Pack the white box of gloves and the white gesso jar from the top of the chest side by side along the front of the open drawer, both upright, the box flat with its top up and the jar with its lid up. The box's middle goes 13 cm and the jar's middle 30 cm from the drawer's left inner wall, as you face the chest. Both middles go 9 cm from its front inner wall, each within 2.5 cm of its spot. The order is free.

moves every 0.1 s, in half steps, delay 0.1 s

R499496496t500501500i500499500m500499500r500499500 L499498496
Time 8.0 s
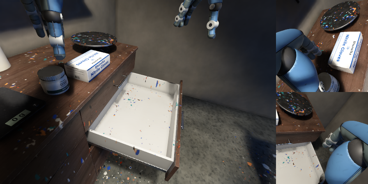C539 R564524397500600500454500589154t526483696i537667699m507668700r478668694e675418324 L443538352500600500546500411154t526517696i537333698m507332700r478331694e486394251

R480502497500498500500t500502501r500496500 L487496481
R448510497500494500500t500511503i500494502m500496500 L469492460
R412520498500488500500t500502501i500498501m500497500r500498500 L446488434
R387526498500484500500e395496556 L431486416
R374528498502480501500e390506558 L423488403
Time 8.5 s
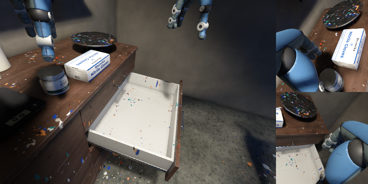C539 R554526397500600499449501586150t526489698i537663700m507664700r478665694e668417327 L437537345499600500546501411154t527517696i537333698m507332700r478331694e482392247

R372530499504476501500e390516558 L424486401
R374530500503474503500e393524555 L425486401
R375532501503472503500e396534554 L425484401
R373532502503470505500 L426486406
R371532501503468505500 L430486411
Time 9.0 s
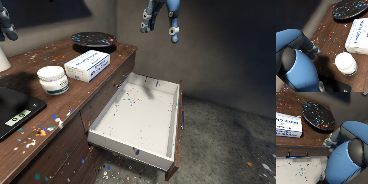C539 R529533397502600499436502577152t526486697i537664700m507664700r478665694e644418339 L422535326500600501546501411154t526517696i537333698m507332700r478331694e463385229

R370530503503468505500 L437488422
R370530503503468505500e404570548 L445488431
R372530504504470506500e407578545 L456490443
R375530503504470508500e408586543 L468492456
R375530502504472508500e406590536 L480494470
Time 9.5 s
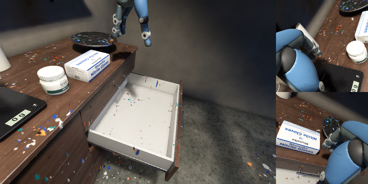C539 R496542398503600499417503556152t526486697i537664700m507664700r478665694e622430349 L407533308500600501546501411154t526517696i537333698m507332700r478331694e450384212

R374532504502472507500e399596530
R376532505503474505500e391602523
R376532505504476506500e388602513 L503496499
R381532502504480506500e389600503
R390534501504484506500
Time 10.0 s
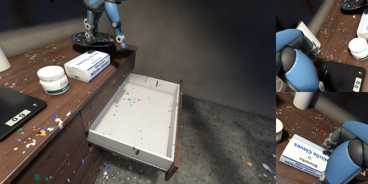C539 R468550399503600498407503536152t526486697i537664700m507664700r478665694e599450354 L405533306500600500546500411154t527517696i537333698m507332700r478331694e449383210

R406536502504488506500
R425538502
R449538502
R470534501
R487524502
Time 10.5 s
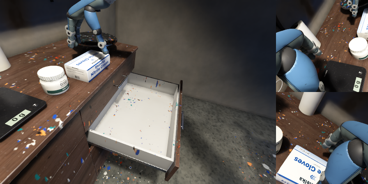C539 R449559399502600499405502530152t526486697i537664700m507664700r478665694e578466351 L405533306500600500546500411154t526517696i537333698m507332700r478331694e450383210

R499512502
hold
hold
L503496499
hold
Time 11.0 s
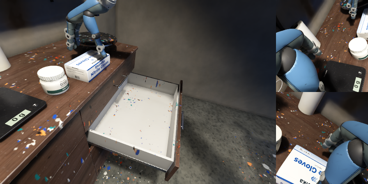C539 R447562400500600500405500530152t526486697i537664700m507664700r478665694e576468351 L405533306500600500546500411154t527517696i537333698m507332700r478331694e450383210

hold
hold
L505492497
L507492498
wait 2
L503496499
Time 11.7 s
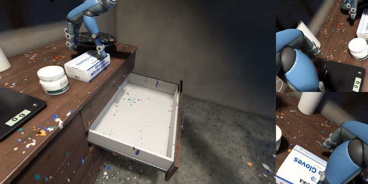C539 R447562400500600500405500530152t526486697i537664700m507664700r478665694e577467351 L406532306500600500546500411154t527517696i537333698m507332700r478331694e450383210

hold
R503498497
R504516495
R504544493t500502501i500498500m500498500r500498500
R504564493t500505501i500496500m500495500r500495500
R504570493i500496500m500495500e482566498
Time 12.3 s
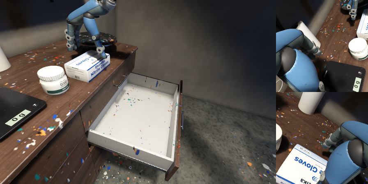C539 R447565399500600500405500530151t526486697i537663700m507664700r478664694e576469351 L406532305500600500546500411154t527517696i537333698m507332700r478331694e450383210

R503558497t500504500i500496500m500495500r500495500e484562497
R504546495t500504500i500496500m500495500r500495500e482554496
R503528497t500501500i500499500m500499500e484536492
Rt500507501i500497500m500498500
Rt499500500i500501500
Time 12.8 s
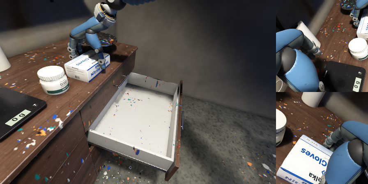C539 R447577399501600500405501530137t527494698i537656700m507657699r478657694e575477351 L406532306500600500546500411154t527517696i537333698m507332700r478331694e451383209

Rt500506501i500497501m500497500r500496500
R505496497t500510501i500494501m500496500r500495500
Rt501519502i500489501m500494500
Rt500518501i500490501m500495500
Rt500516500i500492500m500494500r500497500
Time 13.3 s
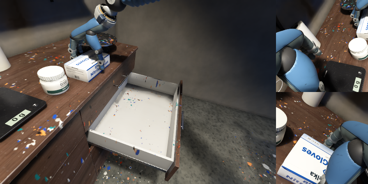C539 R447579399500600500405500530125t527501699i537651701m507653699r478652694e575477351 L406532305500600500546500411154t527517696i537333698m507332700r478331694e450383210

Ri500490500m500495500r500496500
Rt501513500i500489500m500494500r500496500
Rt501516500i500488501m500493500
Ri500488501r500497500
Rt500517500
Rt500518500m500494500r500497500
hold
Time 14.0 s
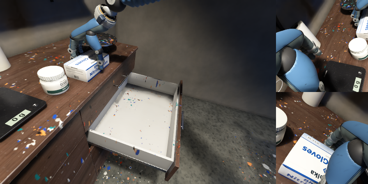C539 R447579399500600500405500530115t527507699i537647700m507648699r478648693e575477351 L406532305500600500546500411154t527517696i537333698m507332700r478331694e450383209

R503492497
R503480497
R503464497
R503444499
R503430499
R503428497
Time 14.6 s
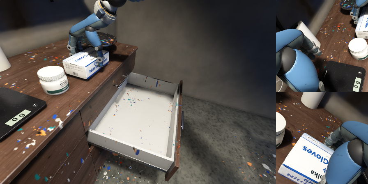C539 R447575399500600500405500530115t527507699i537647700m507647699r478648693e576474351 L406532306500600500546500411154t527517696i537333698m507332700r478331694e450383209

R503432497
R505454497
hold
hold
hold
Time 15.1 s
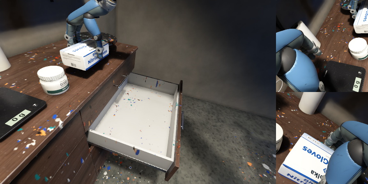C539 R447563399500600500405500530115t527507699i537647700m507647699r478648693e577467351 L406532305500600500546500411154t526517696i537333698m507332700r478331694e450383210

hold
R534492488e522504509
R567492476e558486522
R603492469e592466528
R620492462
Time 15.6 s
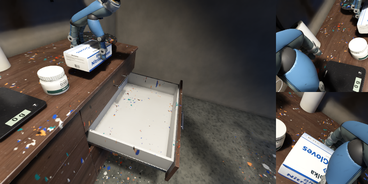C539 R454564397500600501405500530115t527507699i537647700m507647699r478648693e582465353 L405532306500600500546500411154t526517696i537333698m507332700r478331694e451383209

R627494460
R628496458
R626504458497498497500
R624514457e591482505
R621528454e583492504
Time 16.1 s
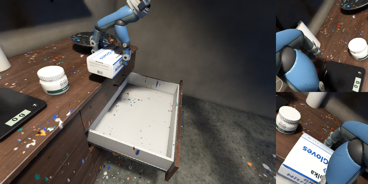C539 R481564388498600502405497530115t527507699i537647700m507647699r478647693e607450356 L406532305500600500546500411154t526517696i537333698m507332700r478331694e450383209

R618538451e575496502
R612550449e559500501
R606562449e552510503
R598574446e549534510
R590584446e558564517
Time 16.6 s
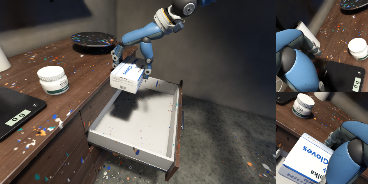C539 R503573379498600501404498529115t527507699i537647700m507647699r478647693e625444355 L406532306500600500546500411154t527517696i537333698m507332700r478331694e450383209

R584592444e563588519
R581600441
R575598441
R571596444496498499500
R569596445
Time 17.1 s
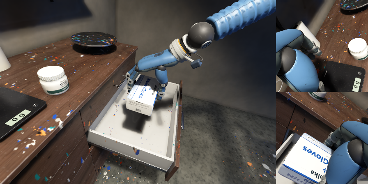C539 R523596366500600501405499530115t527507699i537647700m507647699r478647693e644464358 L406532306500600500546500411154t527517696i537333698m507332700r478331694e450383210

R568598449
R563600451
R559602456
R551600462
R544598468
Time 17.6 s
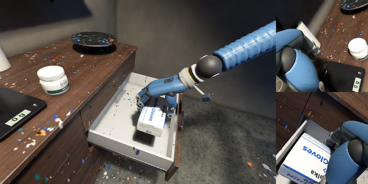C539 R538619356500600500404500529115t527507699i537647700m507647699r478647693e657486356 L406532306500600500546500411154t527517696i537333698m507332700r478331694e450383210

R534596475
R525596481i499488500r500497500
R517598487e489580488
R509598492e483580488
R503594497e487586481
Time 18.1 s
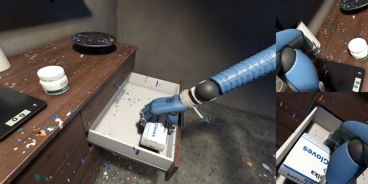C539 R544640352501600499404501529115t527506699i537646700m507647699r478647693e661505352 L406532306500600500546500411154t527517696i537333698m507332700r478331694e450383210

R499586497e494592473
R501572498e499586470
R501560498e501574471
R500544500e502560475
R498532499
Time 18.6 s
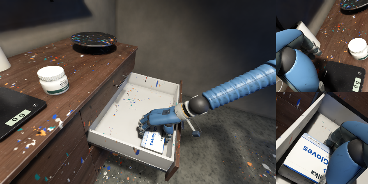C539 R545662351501600499404501529115t527506699i537646700m507647699r478647693e659523347 L406532306500600500546500411154t526517696i537333698m507332700r478331694e450383210

R497524501
R498520499e497534484
R500512500e498526487
Re498516493
hold
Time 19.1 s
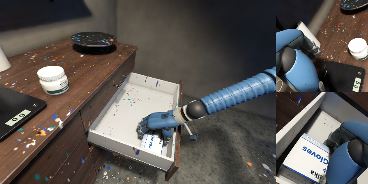C539 R544668351500600499404501529115t527506699i536646700m507647699r478647693e660531343 L406532306500600500546500411154t527517696i537333698m507332700r478331694e450383210

R501498498
hold
R501500498t499514500i500492501m500496500
Rt500505500i500497500m500499500r500499500
Rt500499500i500501500m500501500r500501500
Rt500498500i500502500m500502500r500502500
Rt500498500i500503500m500503500r500504500
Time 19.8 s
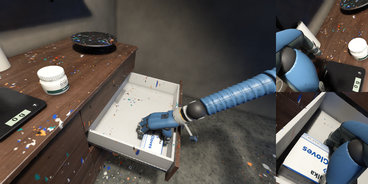C539 R544668352500600500404500529117t527504699i536647700m507648699r478647693e660531343 L406532306500600500546500411154t526517696i537333698m507332700r478331694e450383210

Rt500497500i500504500m500504500r500505500
Rt500493500i500506500m500506500r500507500
hold
hold
Rt500498500
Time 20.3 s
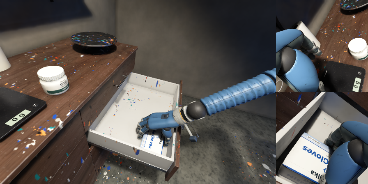C539 R544668352500600500404500529133t527496699i537655700m507655699r478656693e660532343 L406532306500600500546500411154t526517696i537333698m507332700r478331694e450383210

R501490498
R501464498e507486504
R501430498e519468506
R499396497e525444515
R499378497e522426522
R495368496e519418525
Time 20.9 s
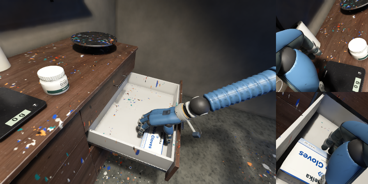C539 R544658352500600500405500530134t527495699i537655700m507655699r478656693e665527343 L406532306500600500546500411154t526517696i537333698m507332700r478331694e450383210

R491366497t500502499i500496500m500495500r500495500e510416527
R480368496t500509499r500494500
R470370496t500504500i500496500m500495500r500494500
R459372497t499505500i500496500m500495500r500495500
R450374498i500496500
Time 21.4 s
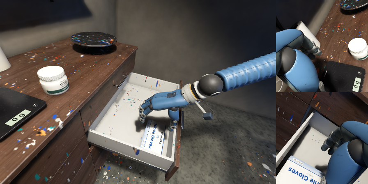C539 R541629352499600501405499530124t527501698i536651700m507650699r478650693e670510347 L406532306500600500546500411154t527517696i537333698m507332700r478331694e450383210

R442376497t500503500i501500500m500500501
R437378498t500509500i500497500m500498500
R431380498t500502500i500499500m500499500e444448530
R427384499t500506500i500495500m500496499
R425386498t500496500i500499500m500501500
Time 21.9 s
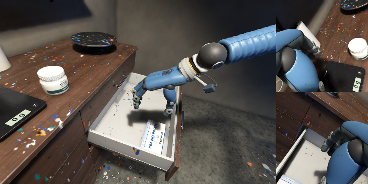C539 R529602352500600500405500530113t526508698i537646700m507646700r478647693e663496353 L406532306500600500546500411154t527517696i537333698m507332700r478331694e450383210

R422388499m500501500
R422388499i500502500
R422390499502500501500e427450522
R420392501i500501500e425454517
R416396499e419456515
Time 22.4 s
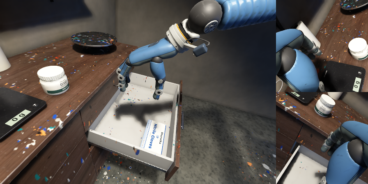C539 R513580352501600499404501530116t526504698i537646700m507646699r478647693e648484358 L406532306500600500546500411154t527517696i537333698m507332700r478331694e450383210

R407402501e413456513
R401410501e404460510
R392424500e392466506
R386436500e386472502
R379450502e379484497
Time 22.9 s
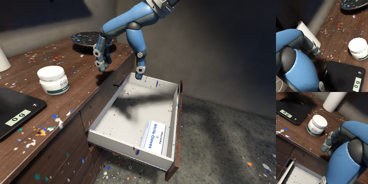C539 R493559353501600500404501529117t526504698i537646700m507646699r478647693e628473361 L406532306500600500546500411154t526517696i537333698m507332700r478331694e450383210

R375462501e376496492
R373478502e378502487
R373486502503502505500e374512481
R372494504e374518475
R372498504e380520468
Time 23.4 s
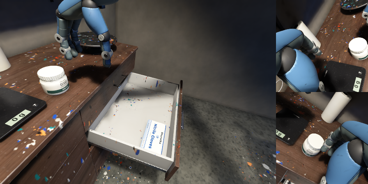C539 R464550353503600499404503529117t526504698i537646700m507646699r478647693e600469359 L406532305500600500546500411154t527517696i537333698m507332700r478331694e451383210

R380502504e386522464
R391506504e392526462
R408512503e411528464
R425518503e427530467
R451528503e449536477
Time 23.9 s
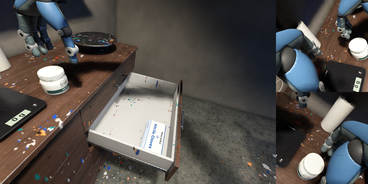C539 R434550354503600498404503529117t526504698i537646700m507646699r478647693e574472350 L405532306500600500546500411154t527517696i537333698m507332700r478331694e451383210

R473530504
R490520505
hold
hold
hold
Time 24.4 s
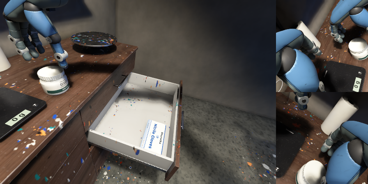C539 R427555354501600500405501530117t526504698i537646700m507646699r478647693e567476347 L406532306500600500546500411154t527517696i537333698m507332700r478331694e451383210

hold
hold
hold
R505496497
R508494496
hold
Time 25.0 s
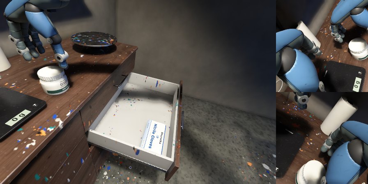C539 R427556355500600500405500530117t526504698i537646700m507646699r478647693e568476348 L406532305500600500546500411154t527517696i537333698m507332700r478331694e451383210

hold
hold
R503522499
R503546499
R504568499e487550496
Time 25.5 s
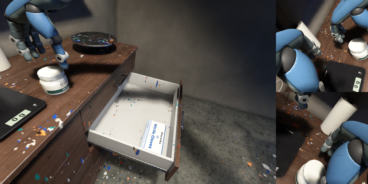C539 R427557354500600500405500530117t526504698i537646700m507646699r478647693e568476348 L406532305500600500546500411154t527517696i537333698m507332700r478331694e451383210

R504570499t500503500i500497500m500496500r500495500
R505564497t500504500i500496500m500495500r500494500
R503558497t500504500i500496500m500495500r500494500
R503548497t500504500i500496500m500495500r500495500
R505538497t500504500i500496500m500495500e490534492
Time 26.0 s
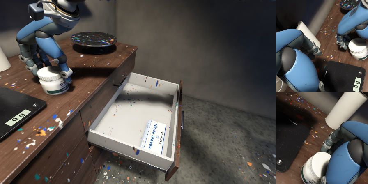C539 R427571354501600500405501530109t526507698i537643700m507642699r478641693e567484347 L406532306500600500546500411154t527517696i537333698m507332700r478331694e451383210

R504520499t500504500i500496500e494526494
Rt500502500i500499500m500499500e489522494
Rt500508500i500496500m500498500
Rt500504500i500496500m500496500r500496500
Rt500504500i500496500m500495500r500495500
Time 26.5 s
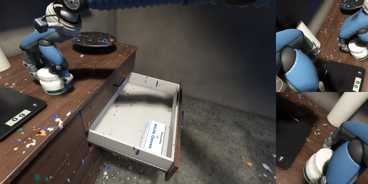C539 R427577354500600500405500530100t527512698i537638700m507637699r478638693e567488347 L406532305500600500546500411154t527517696i537333698m507332700r478331694e451383210

Rt500504500i500495500m500495500r500495500
Ri500495500m500495500r500495500
Rt500504500i500495500m500495500r500495500
Rt500503500i501500500m500499500r500495500
Ri500498500m500499500r500496500
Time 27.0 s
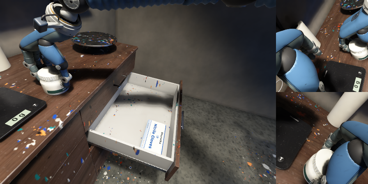C539 R427577354500600500405500530086t527519698i537631700m507630700r478631693e567488347 L406532305500600500546500411154t527517696i537333698m507332700r478331694e451383210

Rt500512499i500494499m500497499
Rt501521498i500488499m500494499
Rt501523498i500487499m500493499
Rt502524497i500485499m500491499r500498500
Rm500490499r500496500
hold
Ri499485499
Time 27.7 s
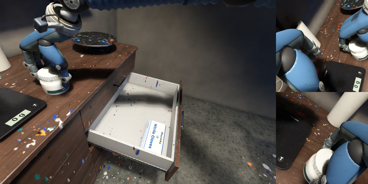C539 R427577354500600500405500530082t527522698i537630700m507629699r478625693e567488347 L406532305500600500546500411154t526517696i537333698m507332700r478331694e451383210

hold
hold
R504480499
R503464499
R503442499
R503430497
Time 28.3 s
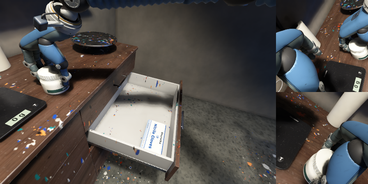C539 R427575355500600500405500530082t527522698i537630700m507629700r478623693e567487347 L406532306500600500546500411154t526517696i537333698m507332700r478331694e451383210

R503426497e492480497
R503436497e491486495
R503456499e487494494
Re485502493
hold
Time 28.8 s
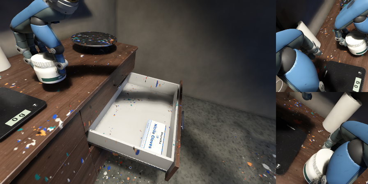C539 R427562354500600500405500530082t527522698i537630700m507629700r478623693e568480348 L406532305500600500546500411154t527517696i537333698m507332700r478331694e451383210

hold
hold
R534494513
R566494530
R599494552e584500539
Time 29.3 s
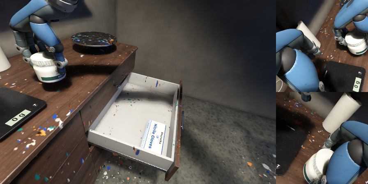C539 R428562355500600500405500530082t527522698i537630700m507629700r478623693e569480348 L406532305500600500546500411154t527517696i537333698m507332700r478331694e451383210

R615492559e598506541
R622494564e599508537
R623494562e601508532
R622496564e601506525
R623494562e601510521
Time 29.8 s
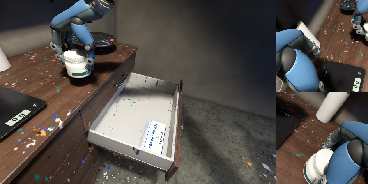C539 R452562367499600501405498530082t527522698i537630700m507629700r478623693e593479358 L406532306500600500546500411154t527517696i537333698m507332700r478331694e451383210

R624494565e598510516
R624494565e595506511
R625498563e595508506
R626506559e594510502
R625512554e596518498
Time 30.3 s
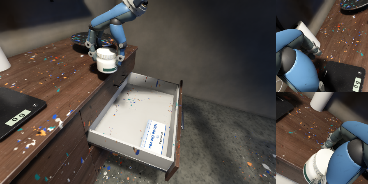C539 R478562382499600501405499530082t527522698i537630700m507629700r478623693e618480362 L406532305500600500546500411154t527517696i537333698m507332700r478331694e450383209

R625524550
R623540541
R621554536t500523497m501491498e582530487
R614566525e579538484
R610576518e569544483
